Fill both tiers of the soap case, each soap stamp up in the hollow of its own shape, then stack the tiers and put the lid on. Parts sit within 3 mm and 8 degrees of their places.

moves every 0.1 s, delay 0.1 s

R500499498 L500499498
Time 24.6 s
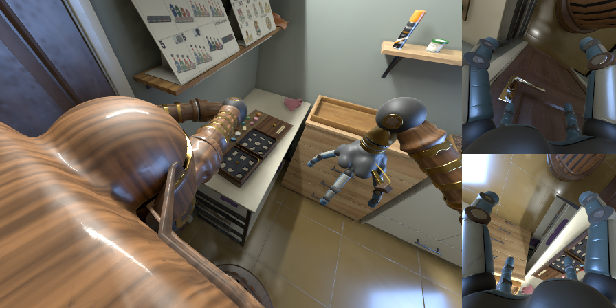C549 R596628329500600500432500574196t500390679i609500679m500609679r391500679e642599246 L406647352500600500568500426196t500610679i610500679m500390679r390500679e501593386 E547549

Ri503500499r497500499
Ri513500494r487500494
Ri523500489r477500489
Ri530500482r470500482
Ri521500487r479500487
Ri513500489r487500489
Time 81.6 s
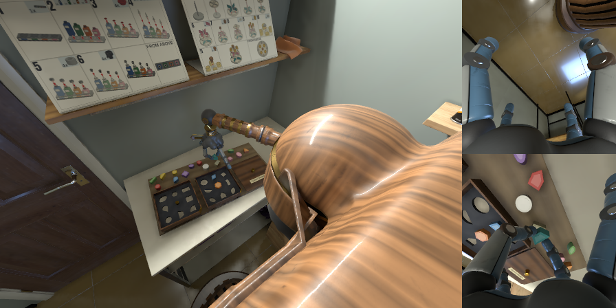C547 R473691421502600499567499574022t500480679i642500661m500521679r360500663e564621375 L385648128500600500568500573196t500610679i610500679m500390679r390500679e344594221 E453547

R479500452499452500500e495491507
R479500451499451500500e493490508
R480499451499451500500e489489509
R480499452499452500500e486488510
R479499452499452500500e482487511
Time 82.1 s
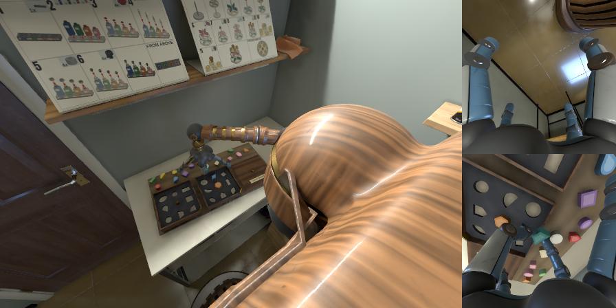C547 R461690395504600502479499598022t500480679i642500661m500521679r360500663e563616378 L385647128500600500568500573196t500610679i610500679m500390679r390500679e344594221 E453547

R479499451499452500500e479486512
R479499452499452500500
R480500452499452500500
R480499452499452500500e469486511
R480499452499452500500e464484511
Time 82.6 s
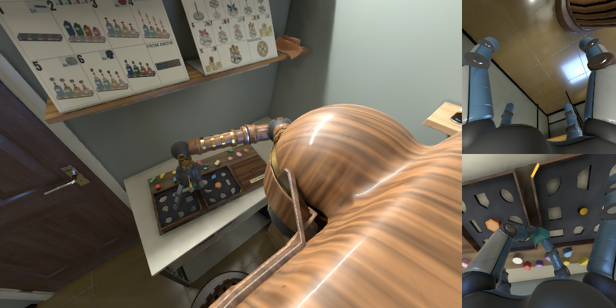C547 R449691368501600504408500539022t500480679i642500661m500521679r360500663e552609385 L385648128500600500568500573196t500610679i610500679m500390679r390500679e344594221 E453547

R480500452499451500500e460487508
R480502454499453500500e460489506
R483503460499460500500e463491504
R487503468499468500500e470493502
R492504478499478501500
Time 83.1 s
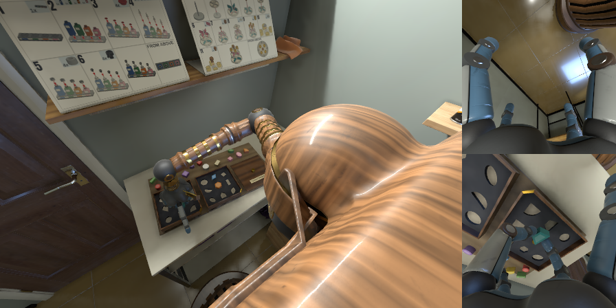C547 R438692344499600504411501455022t500480679i642500661m500521679r360500663e531601389 L385648128500600500568500573196t500610679i610500679m500390679r390500679e345594221 E453547

R497506488499488501500
R500509495500495500500
R501512499
R501512500
R501509500
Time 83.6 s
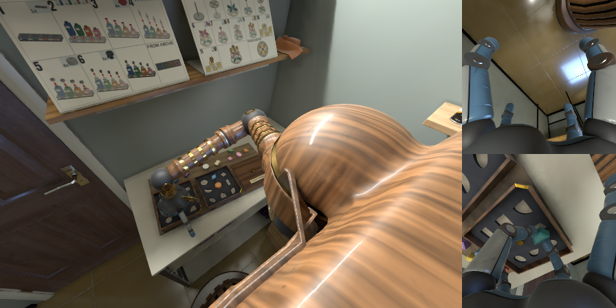C547 R436697339498600503420501440022t500480679i642500661m500521679r360500663e525602389 L385648128500600500568500573196t500610679i610500679m500390679r390500679e345594221 E453547

R501504500
R501501500
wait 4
R502500500
R502500501
hold
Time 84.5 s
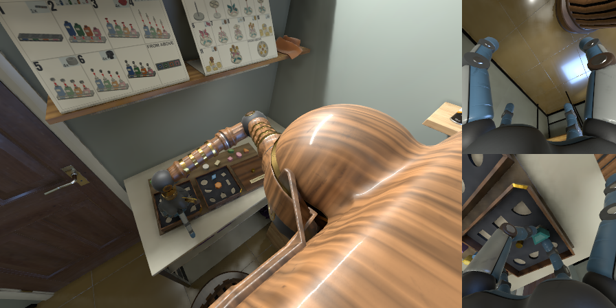C547 R436699339498600503420500441022t500480679i642500661m500521679r360500663e525604388 L385648128500600500568500573196t500610679i610500679m500390679r390500679e345594221 E453547

hold
hold
R501501500500501500500
R501504500500502500500m499499499
R501505500
R501505500
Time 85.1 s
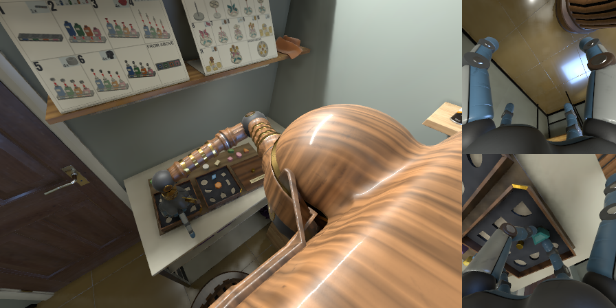C547 R436700339498600503419500442022t500480679i642500661m500521679r360500663e525604388 L385648128500600500568500573196t500610679i610500679m500390679r390500679e345594221 E453547

R502505499
R502504499m500499500
R501502500
hold
Rm501498499
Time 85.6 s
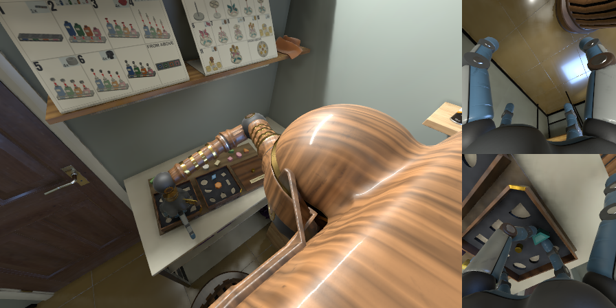C547 R436703339498600503418500442022t500480679i642500661m500522679r360500663e525606387 L385648128500600500568500573196t500610679i610500679m500390679r390500679e345594221 E453547

hold
Rr498500498
Rm499500500r499500499
R501500500500499501500t500499500m499501500r499500500
R501499500t500498500m499502500
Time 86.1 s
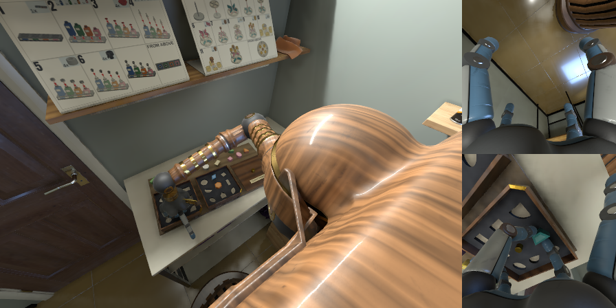C547 R436703339498600503418500442022t500480679i642500661m500521679r361500664e525606387 L385648128500600500568500573196t500610679i610500679m500390679r390500679e345594221 E453547

R502496500t500498500m500503500
R502486500t500496500i501500499m500504500
R501478501t500491500i502500498m500509500r496500497
R499481505500498500500t500491500i503500497r495500496e497485505
R496487511499495499500i503500498
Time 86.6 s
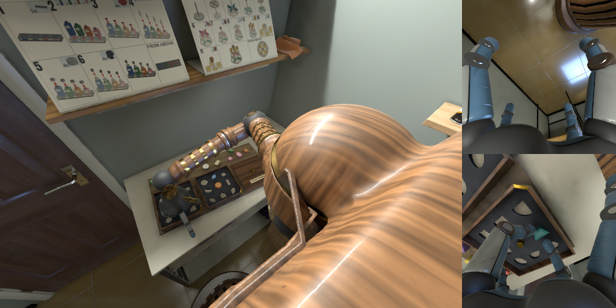C547 R437697339497600503419500441033t500474679i642500660m500526678r358500661e526603388 L385648128500600500568500573196t500610679i610500679m500390679r390500679e345594221 E453547

R492493523499491499500t500497500
R488495537500487500500r498500498
R484497550499482500500
R481499559499478499500r497500497
R479500563500477500500e489483503
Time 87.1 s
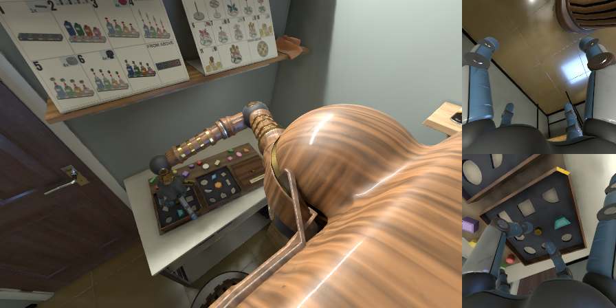C547 R430693356498600502434500425044t500468679i646500658m500532679r357500660e525594391 L385648128500600500568500573196t500610679i610500679m500390679r390500679e345594221 E453547

R478499563500477500500i500500499
R478498562500477500500r496500496
R479499560500478500500i501500499
R483501552501481500500e478499497
R487503542501484500500e480501496
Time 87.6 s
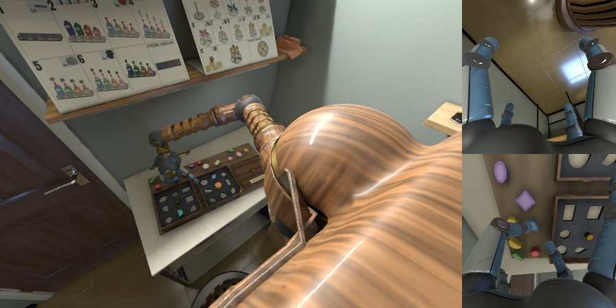C547 R417693394500600499476499403045t500468679i646500657m500532679r357500660e515588391 L385648128500600500568500573196t500610679i610500679m500390679r390500679e345594221 E453547

R492507527502489501500e485506496
R496510514502495501500e489506497
R499508505501498500500
R501505501
hold
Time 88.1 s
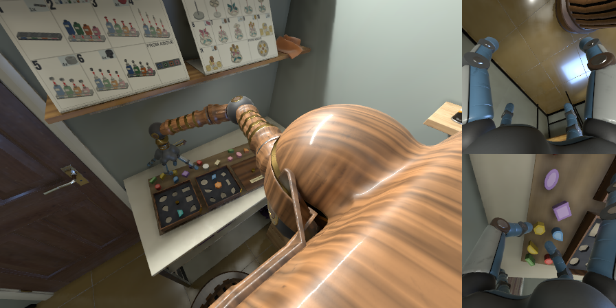C547 R413697404500600499491499400045t500468679i646500657m500532679r357500660e510589390 L385647128500600500568500573196t500610679i610500679m500390679r390500679e345593221 E453547

hold
hold
R501510499t500505500m500495500r497500497
R501519499
R501517499t500505500m500495500
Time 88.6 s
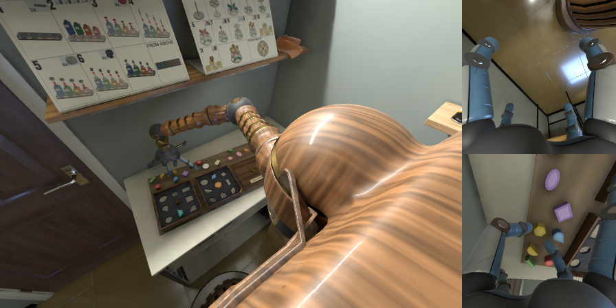C547 R413699405500600500490500400043t500469679i646500657m500531679r357500660e510591390 L385647128500600500568500573196t500610679i610500679m500390679r390500679e345594221 E453547

R501509500t500505500m500495500r497500497
R501503499t500505500m500495500
Rt500505500m500495500
Rt500505500m500495500
Rt500501500m500499500
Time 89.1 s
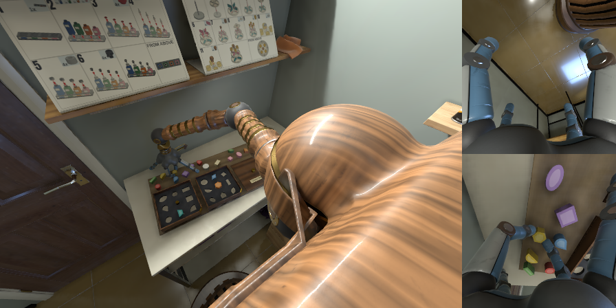C547 R413705404500600500490500400026t500477679i646500657m500523679r358500661e509594388 L385647128500600500568500573196t500610679i610500679m500390679r390500679e345593221 E453547

Rt500500499i498500502m500498498r497500497
Ri497500503m500498498r498500498
hold
Ri499500501m500499500
R501498500r497500497
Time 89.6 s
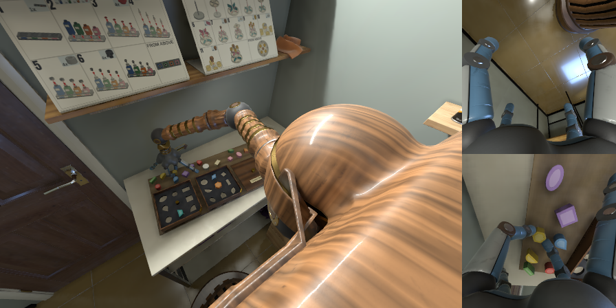C547 R413705404500600500490500400026t500477679i644500660m500522679r360500663e509594388 L385647128500600500568500573196t500610679i610500679m500390679r390500679e345594221 E453547

R501492500
R501484499
R501477499e500485503
R502472499
R504474492500503500500
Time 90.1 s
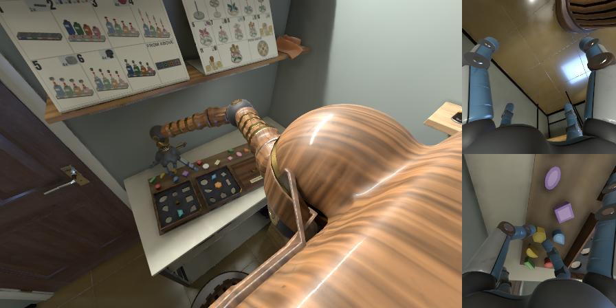C547 R413697404500600500490500400026t500477679i644500660m500523679r362500664e511588390 L385647128500600500568500573196t500610679i610500679m500390679r390500679e345594221 E453547

R506481482500507500500
R509490462500514500500
R513497444500521500500e511499502
R516500437499523500500e508502501
R515500439499522500500
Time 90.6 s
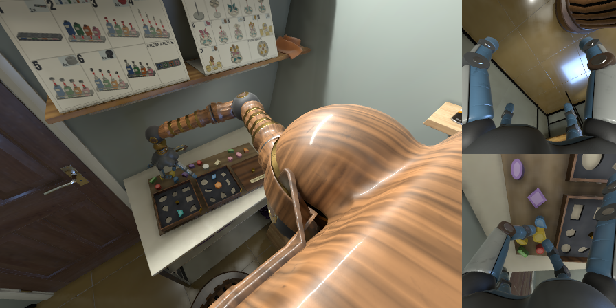C547 R417690388499600501469501405026t500477679i644500660m500523679r362500664e516585392 L385647128500600500568500573196t500610679i610500679m500390679r390500679e345594221 E453547

R511505455499516499500
R507511474499509499500
R503514489499504500500
R502514498499501500500
R502511500
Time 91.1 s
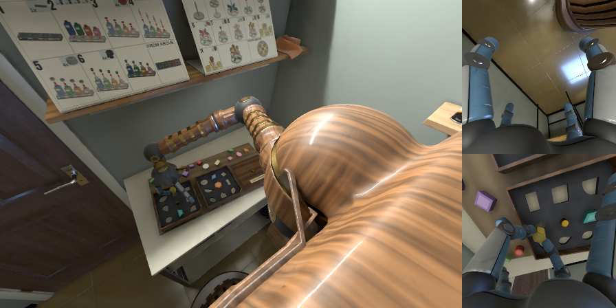C547 R421694368499600501446500416026t500477679i644500660m500523679r362500664e518590391 L385647128500600500568500573196t500610679i610500679m500390679r390500679e345594221 E453547

R501508499
R501505499
R501502500
hold
hold
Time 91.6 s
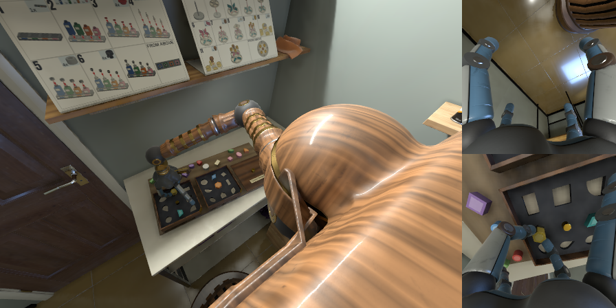C547 R422699368500600500446500416026t500477679i644500660m500523679r362500664e518593390 L385647128500600500568500573196t500610679i610500679m500390679r390500679e345594221 E453547

hold
R501501500
R502504500e496500499
R502505500
R501505500
R501505499
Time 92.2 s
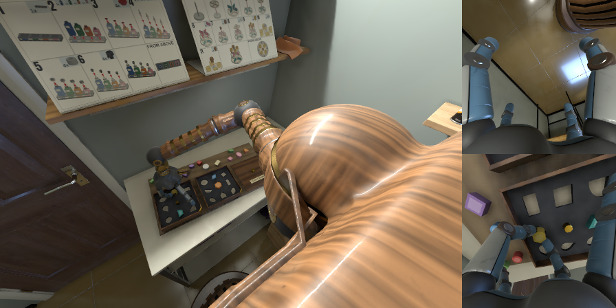C547 R422701368500600500446500416026t500477679i644500660m500523679r362500664e517594390 L385648128500600500568500573196t500610679i610500679m500390679r390500679e345594221 E453547

R501504499
Rm500498499
hold
hold
R502495500
